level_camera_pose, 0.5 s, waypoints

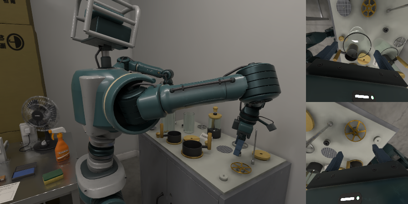R 347 370 693, -19 98 10, -46 0 -89, 89. L 87 302 1092, 0 100 0, 96 0 29, 110. Base. Camera 487, -1 23 97, 100 2 0
R587592423481598510454500411089 L522576523500600500596500529110 B500500500

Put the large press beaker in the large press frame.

L522586523500600500596500529102
